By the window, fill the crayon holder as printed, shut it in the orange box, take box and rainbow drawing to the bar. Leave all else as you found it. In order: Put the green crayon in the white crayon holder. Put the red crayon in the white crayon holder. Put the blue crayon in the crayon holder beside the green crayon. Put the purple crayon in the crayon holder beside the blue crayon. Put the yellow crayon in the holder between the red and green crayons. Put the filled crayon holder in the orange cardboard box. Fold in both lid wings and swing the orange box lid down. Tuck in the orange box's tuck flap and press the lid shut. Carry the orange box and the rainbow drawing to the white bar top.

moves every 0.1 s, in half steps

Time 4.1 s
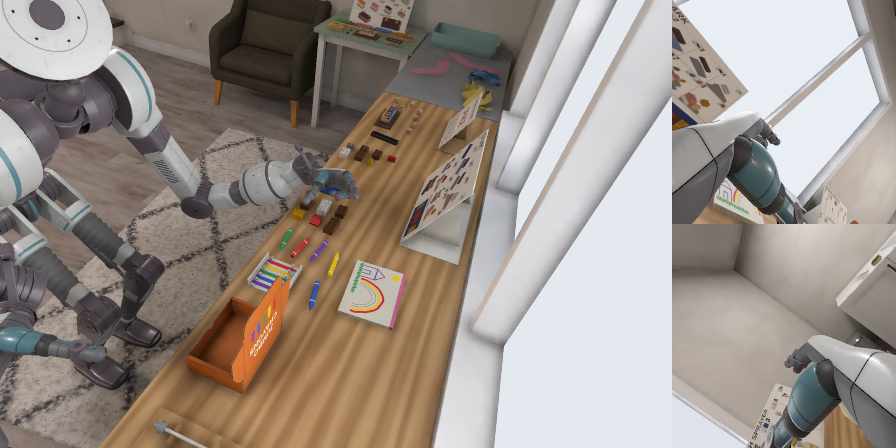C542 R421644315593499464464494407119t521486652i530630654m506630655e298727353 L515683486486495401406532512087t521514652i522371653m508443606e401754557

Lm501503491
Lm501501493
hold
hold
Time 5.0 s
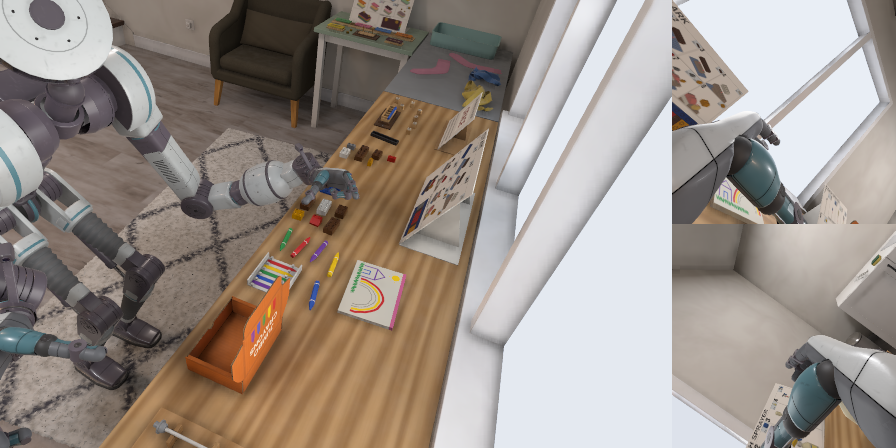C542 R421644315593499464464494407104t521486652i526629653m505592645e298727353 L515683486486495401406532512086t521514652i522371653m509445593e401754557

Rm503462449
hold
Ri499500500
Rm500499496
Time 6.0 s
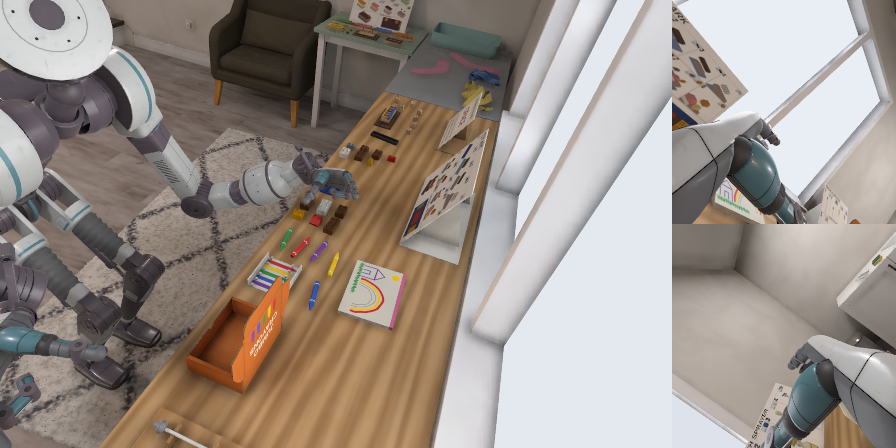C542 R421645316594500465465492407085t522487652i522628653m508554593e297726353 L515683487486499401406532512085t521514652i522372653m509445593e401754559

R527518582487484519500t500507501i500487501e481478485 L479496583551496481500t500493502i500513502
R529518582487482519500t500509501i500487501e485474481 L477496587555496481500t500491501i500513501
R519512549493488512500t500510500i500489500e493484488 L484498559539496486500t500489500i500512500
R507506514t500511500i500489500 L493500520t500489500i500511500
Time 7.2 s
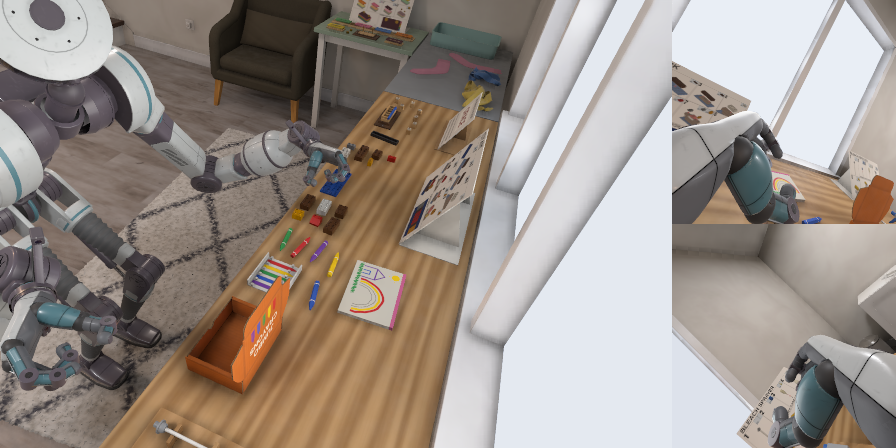C542 R427649331596509475476482405028t524523636i525586635m508554593e295723350 L511684503492534406410538521028t524478638i525414635m509445593e402745584

Rt500509499i500496500 Lt500491497i500503500
Rt500508499 Lt500492499
Rt500503500i499500500 Lt500494499i500501500
Rt500501499i500496499m500500498 Lt500498500
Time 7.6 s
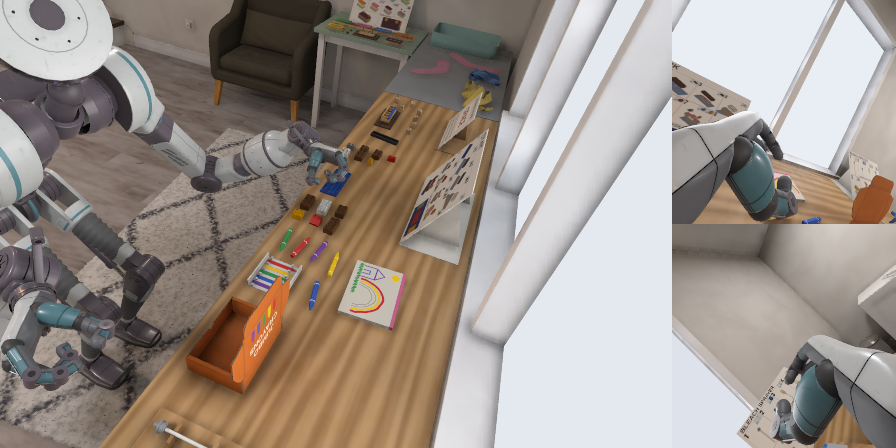C542 R427649331596509475476482405015t524533633i526582635m508554593e295723350 L511684503492534406410538521016t524467633i526418635m509445593e402745584

Rt500497500i500499500m500500499 Lt500499500
Rt500501500 Lt500502500i500502500m500500499
R500502500t500502500i500499500 L500502500t500501500i500501500
Rt501507498i501495498m500500498 Lt500499500
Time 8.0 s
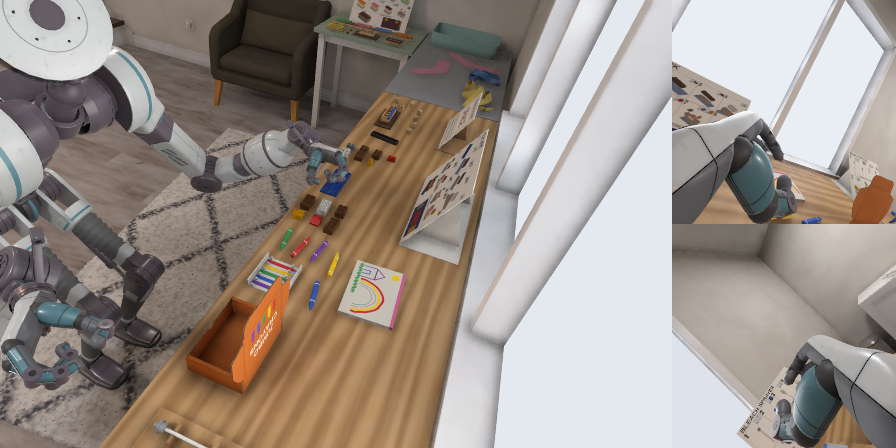C542 R427649331596509475476482405015t524533633i526581635m508554592e295723351 L511684503492534406410538521015t524467633i526419635m509445593e402745584

Rt500502500i500501500m500500501e494494508 Lt501495499i501503499m500500498e494492498
Re491492511 Lt500499500i500499500m500500501e492488496
R500500500e489490515 Lt500499500m500500501e488484495
Re489492515 L500504500e488486495
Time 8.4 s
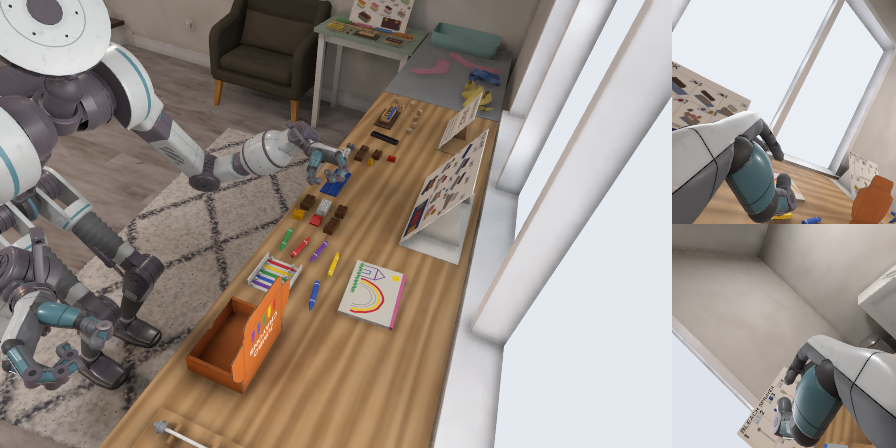C542 R427649331596508475476482405012t524535633i526581635m508554593e293721352 L511684503492533406410538521012t524465633i526420635m509446592e401743583

Re487488519 L500502500e486482493
Re485488521 Le484478493
Re482484525 Le482474493
Re482484527 Le483474491
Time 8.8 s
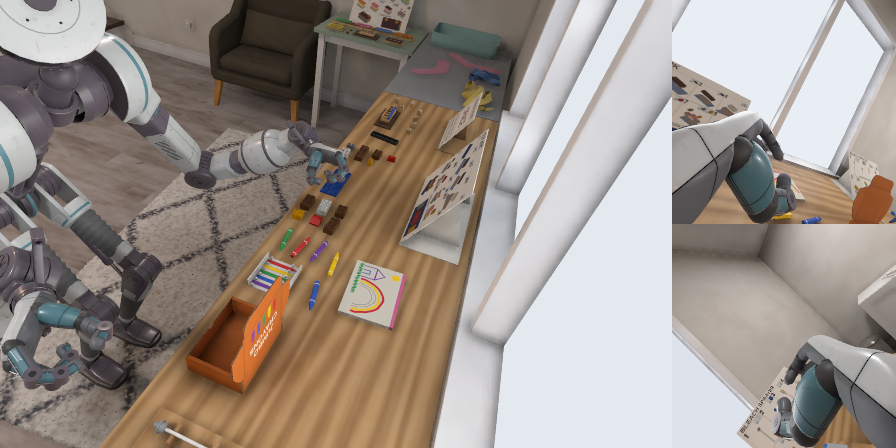C542 R427649331596509475476482405013t524535633i526582635m508554593e290719357 L511685503492533406410538521013t524465633i526418635m509445593e398739582

Re482482529 L500502500e483472489
Re482480529 Le481470491
Re482478529 Le483468491
Re482480531 Le483468491
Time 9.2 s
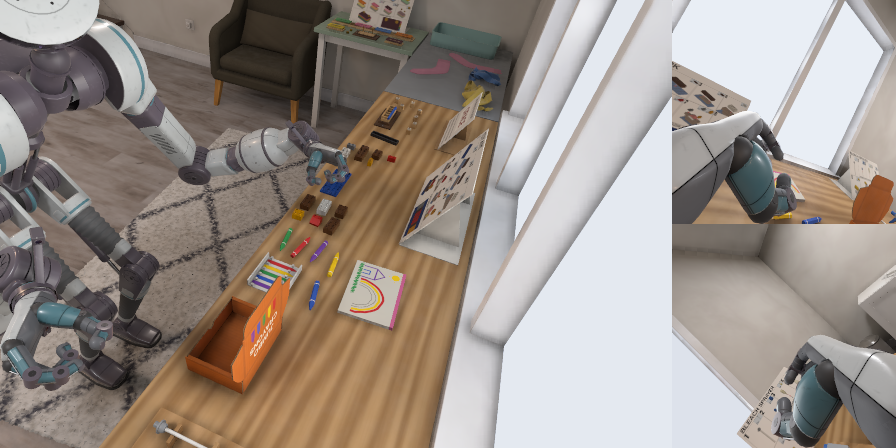C542 R427649331596508475476482405013t524535633i526582635m508554593e287714362 L511685503492533406410538521013t524465633i526418635m509445593e394733579

Re482480531 Le483468489
Re484478531 Le483466489
Re484476531 Le483466489
Re484474531 Le485464489
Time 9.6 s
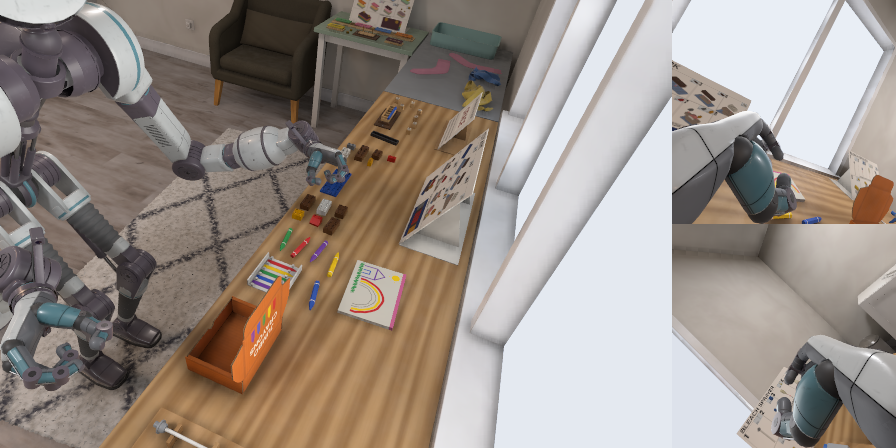C542 R427649331596509475476482405013t524535633i526582635m508554593e283710369 L511685503492533406410538521013t524465633i526418635m509445593e390726577

R500500500e484474531 Le485464489
Re486474531 Le485462489
Re486472531 Le485462489
Re486470531 Le485460487
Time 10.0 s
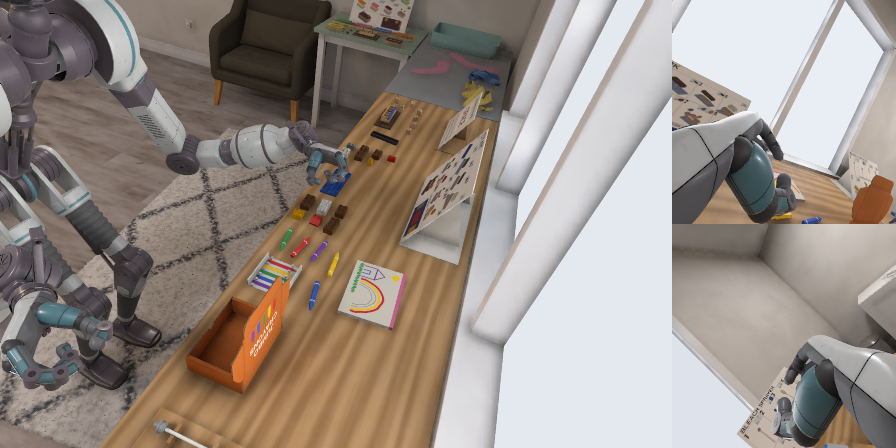C542 R427649331596508475476482405013t524535633i526582635m508554593e280704375 L511685503492533406410538521013t524465633i526418635m509445593e387718574

R500500500e486470527 L500500502e487462487
Re491476523 Le491468491
Re493482518 L500500500e492474494
R500498500e495486514 Le496480494
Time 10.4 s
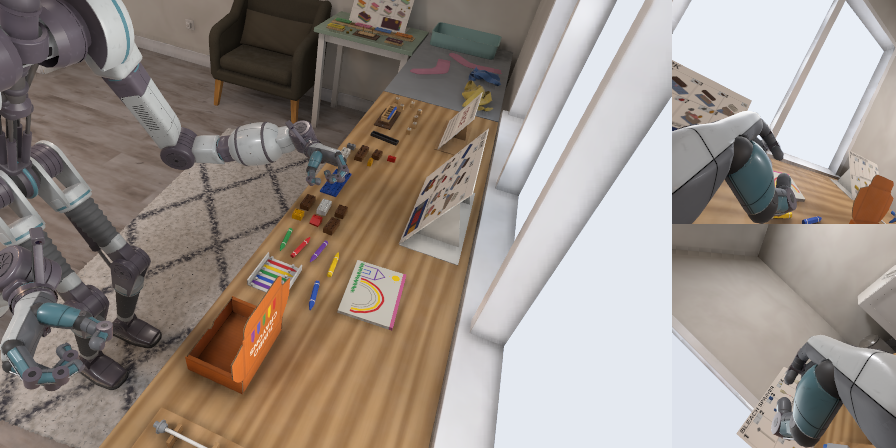C542 R427649331596509475476482405013t524535633i526582635m508554593e278699381 L511685503492533406410538521013t524465633i526418635m509445593e384712572

Re497488510 L500496500e498482496
R500498500 Le498488498
R500496500 L500496500
hold
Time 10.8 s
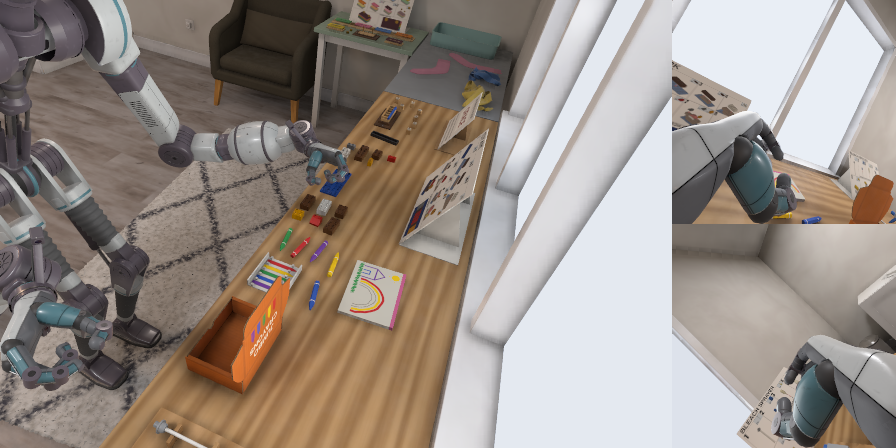C542 R427649331596509475476482405013t524535633i526582635m508554593e277697382 L511685503492533406410538521013t524465633i526418635m509445593e383709571

R500498500
hold
hold
hold
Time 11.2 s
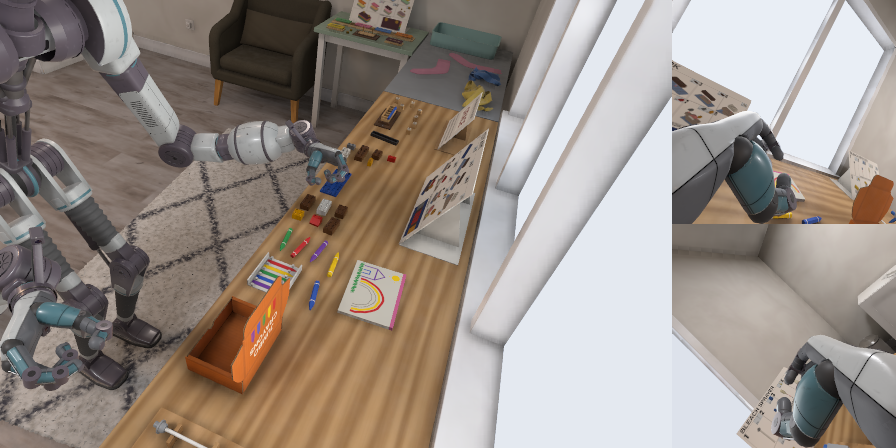C542 R427649331596509475477482404013t524535633i526582635m508554593e277697382 L511685503492533406410538521013t524465633i526418635m509445593e384709571

R508504525496494506500 L495498522514498495500
R519512553491488513500e491488487 L487496545531498490500
R531520586487482519500e491480477 L480496569545496485500
R537524609482478525500e498476468 L473498578553494481500
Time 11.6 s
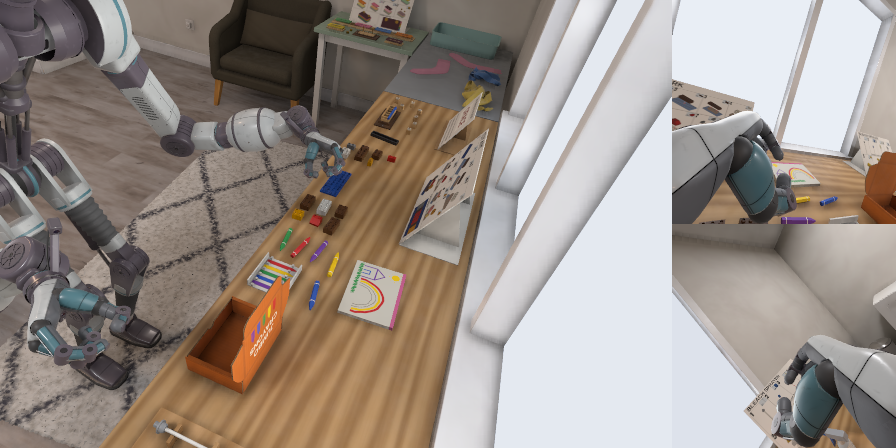C542 R432653345597517483488473404013t524535633i526582635m508554593e276695380 L508685514498555417412539528013t524465633i526418635m509445593e382706582

R543528619480474529500e507476458 L473498582557494480500
R544532623480472529500e519476455 L473498580557496480500
R548532625482472529500e533478454 L473500580559496480500
R548532625482472531500e549482455 L473502580559494480500
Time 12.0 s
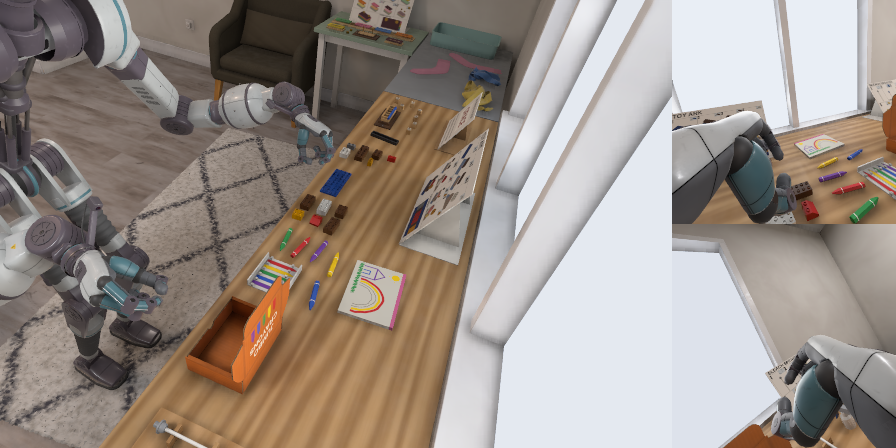C542 R440659368594533495509461408013t524535633i526582635m508554593e280692373 L503687530510581442416538539013t524465633i526418635m509445593e377697603

R548532627480472531500e563488460 L473504580557494480500
R548532627480470531500e574496469 L473504580557496480500
R550530627480470531500e588500477 L475502577557496480500
R550532627482470533500e599504486 L476506571553494483500
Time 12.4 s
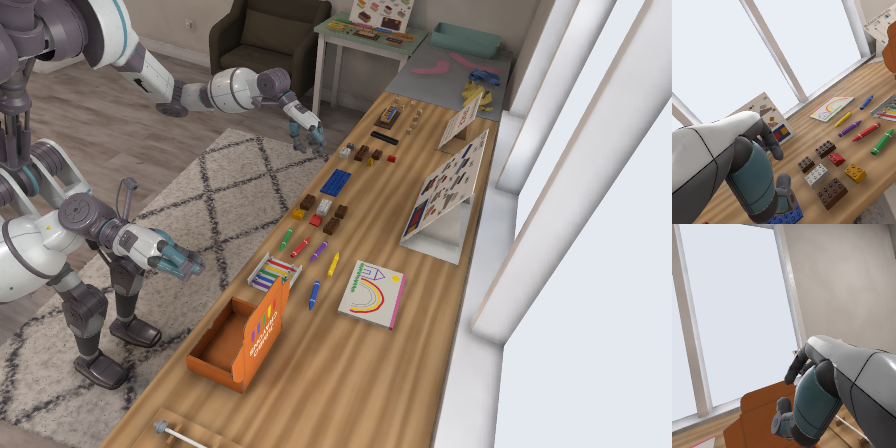C542 R451668398583555507538453421013t524535633i526582635m508554593e296692367 L498688550526595486420530551013t524465633i526418635m509445593e369688617

R550532627480472533500e608508497 L480506557543496487500
R550532627480472531500e616510509 L487504541531498490500
R552532630482470531500e621512520 L495502522516498495500
R552532630482470531500e626510528
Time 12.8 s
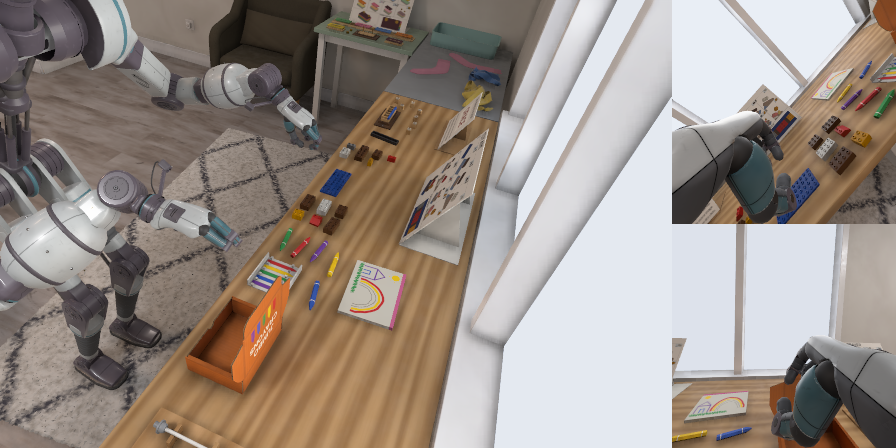C542 R460675425567573513563454437013t524535633i526582635m508554593e319695370 L495689559532595504420525555013t524465633i526418635m509445593e365684622

R552532630480472531500e632506538 L500500500500500500500
R554532632480472531500e633500546
R554532632482472531500e633496556
R552534630482472531500e626492562
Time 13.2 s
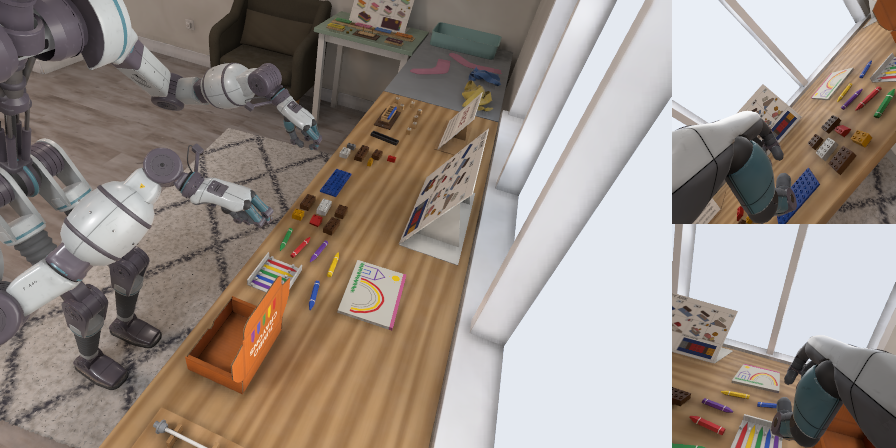C542 R471683453547588512582462458013t524535633i526582635m508554593e346696380 L495689559532595504420525555013t524465633i526418635m509445593e364684622

R547542621484474527500e610494565
R543552611487478523500e590494566
R536566596489484517500e562500562
R533572582493488514500e541504557
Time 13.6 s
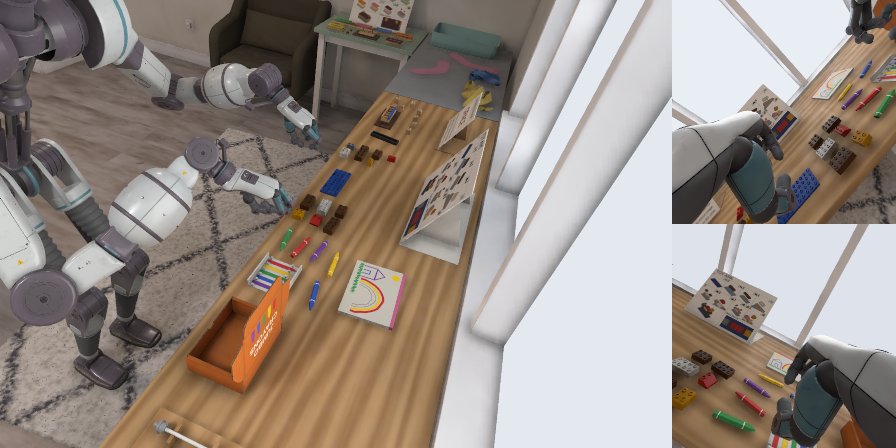C542 R478693473532594508592471473013t524535633i526582635m508554593e365694394 L496689559532595504420525555013t524465633i526418635m509445593e365684622

R526582568496492508500e517512549
R521584553498496504500e503516540
R515586543e492520536
R514584537e486520531
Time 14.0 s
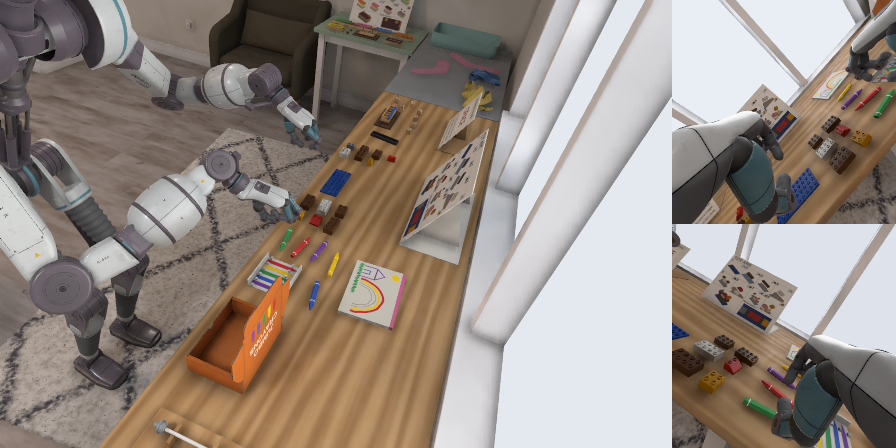C542 R482713486527596506594475477013t524535633i526582635m508554593e368697403 L495689559532595504420525555013t524465633i526418635m509445593e364685622

R510572531
R507554520
R503532510
hold
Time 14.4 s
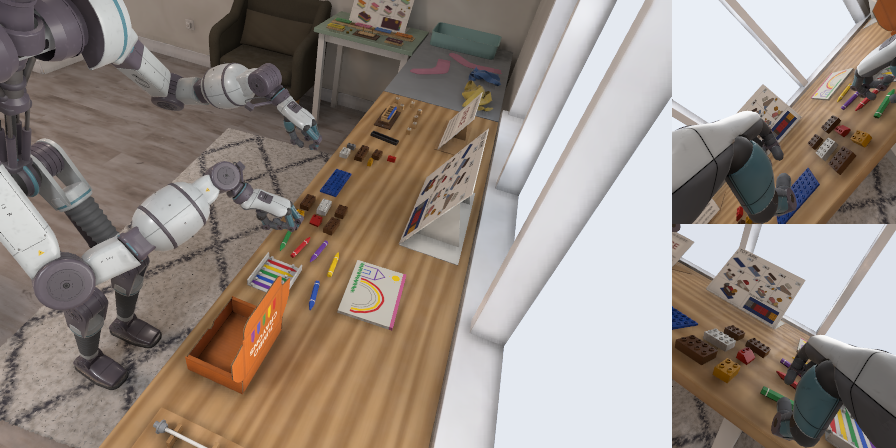C542 R484723490528596507594475477013t524535633i526582635m508554593e366700408 L495689559532595504420525555013t524465633i526418635m509445593e364684622

hold
hold
R504510496497500512500
R510520493495502524500
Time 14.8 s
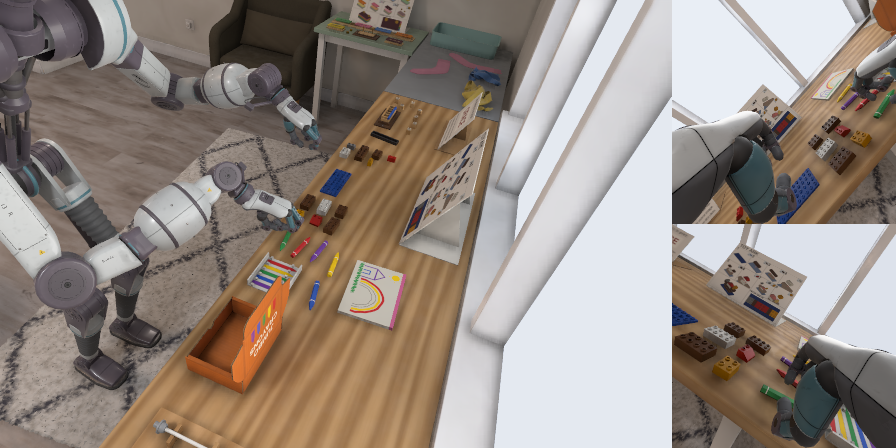C542 R484724489525597506594477477013t524535633i526582635m508554593e367700408 L495689559532595504420525555013t524465633i526418635m509445593e364684622

R517526491492502532500
R515532491492502534500e549478521
R512528493492502526500
R506528494495502518500
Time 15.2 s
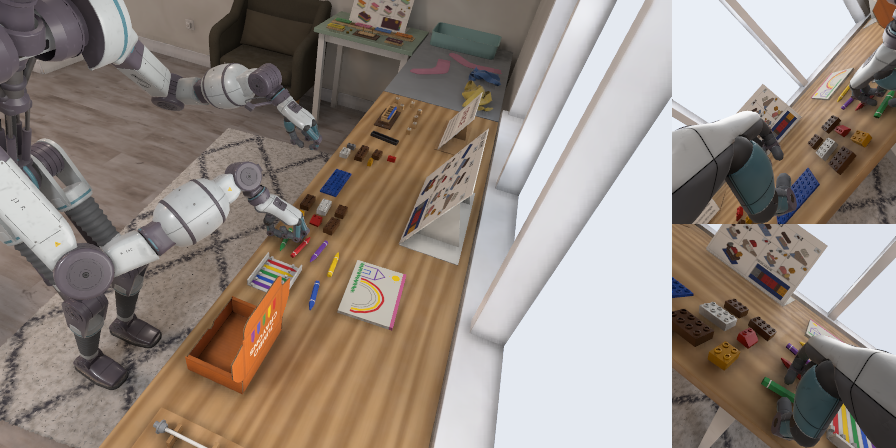C542 R486731487503600500597497476013t524535633i526582635m508554593e375696413 L496689559532595504420525555013t524465633i526418635m509445593e364685622

R502524496
R500518498500500504500
R498518498
Rt500502500i500498501
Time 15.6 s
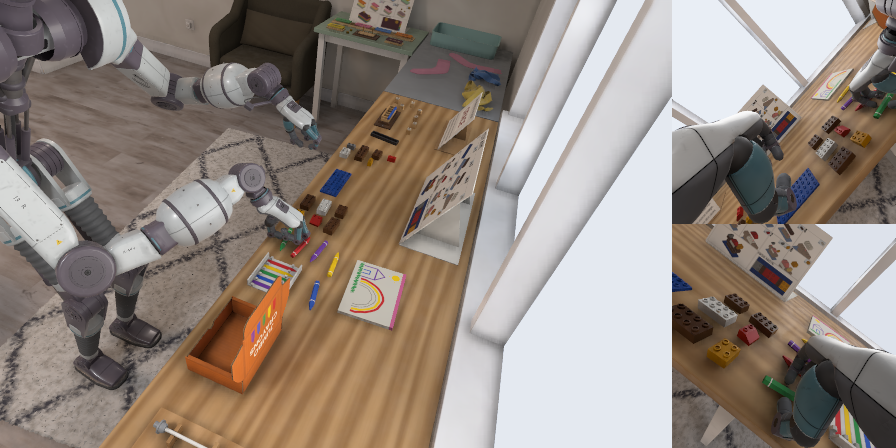C542 R486732487500600500597500476013t524535633i526581634m508554593e377695414 L495689559532595504420525555013t524465633i526418635m509445593e364684622

Rt500504501i500497502
hold
Ri500497502
Rt500502500i500497501
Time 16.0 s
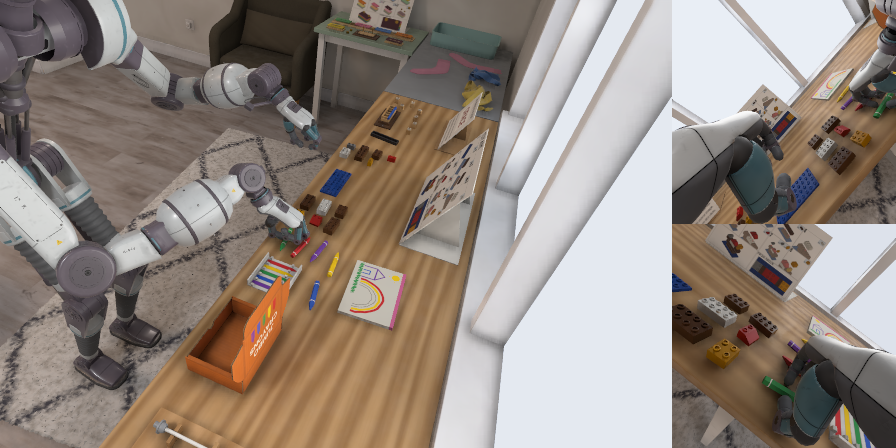C542 R486732487500600501597500475008t524538633i526578634m508554593e377696414 L495689559532595504420525555013t524465633i526418635m509445593e364685622

Ri500496501
Rt500502500
Rt500503501i500497502
Ri500497502
Rt500503501
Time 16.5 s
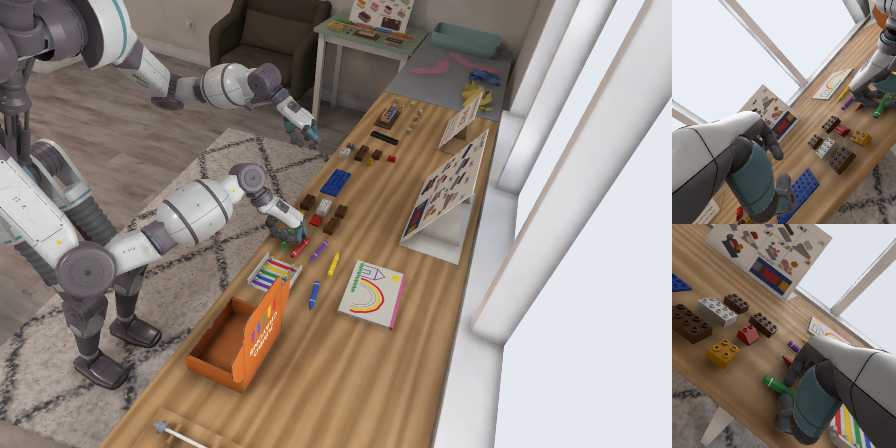C542 R486732487500600501597500475003t524541633i527574634m508554593e377696414 L495689559532595504420525555013t524465633i526418635m509445593e364685622

Rt500503500i500497501
Rt500499500i500501501
Rt500501499i500499500m500500499
Ri500498500m500500496
hold
Rt501502500m500500496
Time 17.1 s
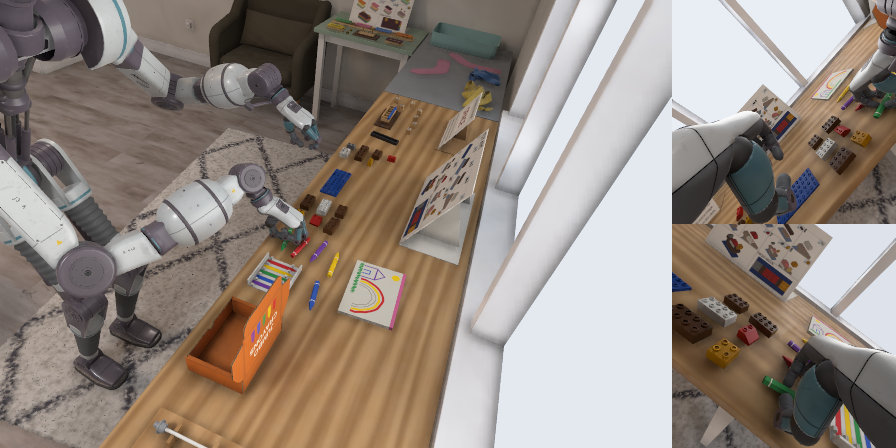C542 R486732487500600501597500475002t524541632i527573633m508554591e376696414 L495689559532595504420525555013t524465633i526418635m509445593e364685622

Rm500500496
hold
Rm500500497
R498512500
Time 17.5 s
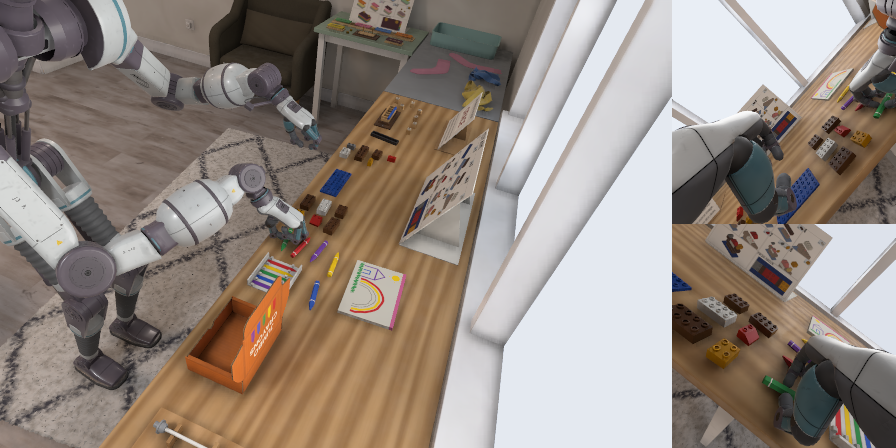C542 R486732487501600500597500476002t524542632i527573633m508554586e376696414 L495689559532595504420525555013t524465633i526418635m509445593e364685622

R498506500
R496498500
R496488500
R498468498498498500500t500503500i500497500m500500499
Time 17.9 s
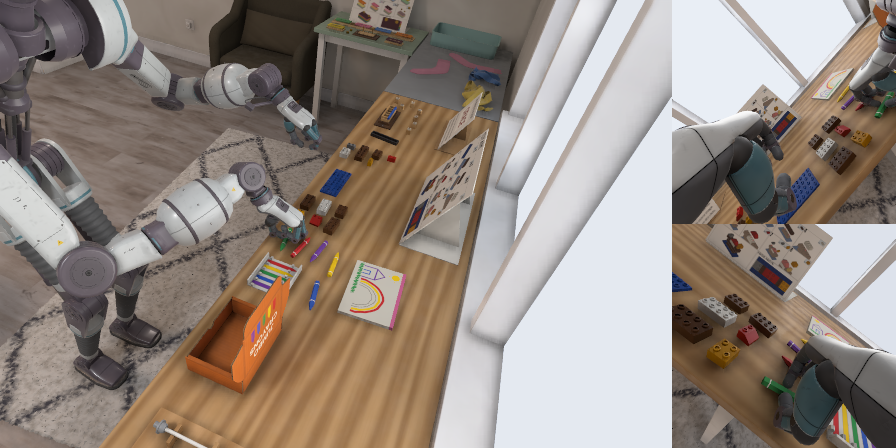C542 R486730487500600500597500476000t525542632i527572634m508554585e377696414 L496689559532595504420525555013t524465633i526418635m509445593e364685622

R500446496498494498500e513484483
R497440484499482492500t500503499i501497499e505480454
R494450468497464484500t500504498i501496498m500501498e485480417
R491464453495450478500t500505498i501495498m500501497
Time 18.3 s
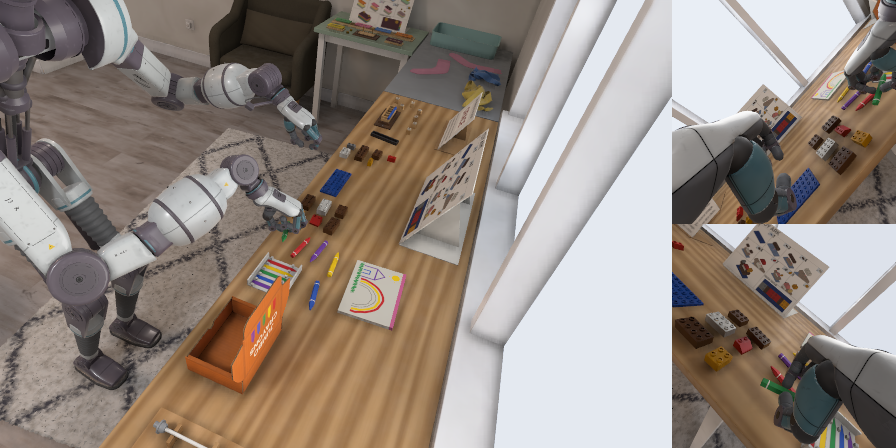C542 R485719483508600498599492494000t525544633i527571635m508555583e377692405 L496689559532595504420525555013t524465633i526418635m509445593e364684622

R491470447496442476500
R491476445495440478500m500500497
R492484443493438482500e470442376
R494494443491436487500e484424379
